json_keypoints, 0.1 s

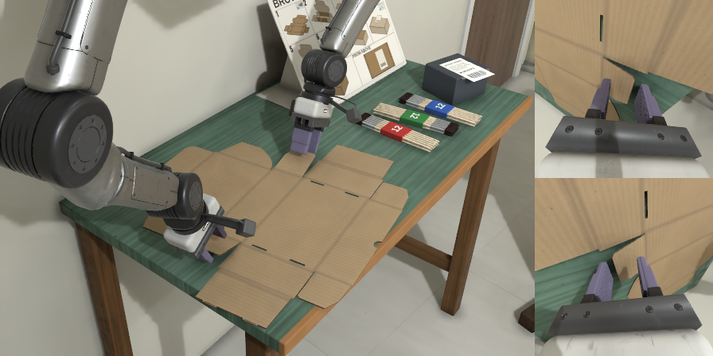R 76 -187 36, -1 45 -89, -3 89 45, 40. L 64 177 37, 1 -45 -89, -3 89 -45, 40. Base. Camera -476 836 770, 44 -69 -58, -85 -53 -1
{"right": {"points": [77.0, -241.5, 143.3, 76.8, -213.9, 22.7, 75.2, -160.2, 50.0]}, "left": {"points": [62.9, 231.4, 144.0, 63.3, 204.0, 23.4, 64.9, 150.6, 50.4]}, "base": [0.0, 0.0, 0.000]}

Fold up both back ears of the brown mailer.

{"right": {"points": [77.6, -239.9, 134.2, 76.9, -210.3, 14.1, 75.3, -157.0, 42.4]}, "left": {"points": [63.7, 229.5, 134.9, 64.5, 200.1, 14.8, 66.1, 147.1, 42.7]}, "base": [0.0, -0.1, 0.000]}
